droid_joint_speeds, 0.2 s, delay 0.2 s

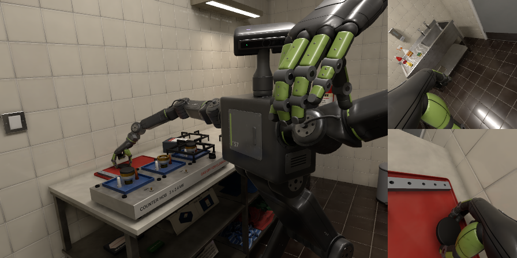R joints 60 91 -88 54 129 -35 -35, 350 -751 879, -1 0 -100, 94 -34 -1, 52, tips 15 13 125, 24 80 125, 6 80 125, -9 40 61, -21 40 55. L joints 26 115 16 100 115 -90 16, 325 426 1302, 0 0 -100, -100 0 0, 96, tips 15 12 123, 21 -106 124, 4 -106 125, -13 -107 122, -28 -104 102. Torso joints 429. Base. Camera 598 635 1350, -44 -87 -21, -88 46 -6

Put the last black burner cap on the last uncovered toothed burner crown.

[0.09, 0.16, 0.18, 0.20, -0.31, -0.20, 0.15, 0.61, 0.000, 0.000, 0.000, 0.000, 0.000, 0.000, 0.000, 0.000, 0.000, 0.004, 0.004, -0.007, -0.001, 0.004, -0.005, 0.01, 0.00, 0.00, 0.00, 0.00, 0.00, 0.00, 0.00, 0.000, 0.000, 0.000, 0.000, 0.000, 0.000, 0.000, 0.000, 0.000, 0.000, 0.000, 0.000, 0.000, 0.000, 0.000, 0.000, 0.000, 0.000, 0.00]
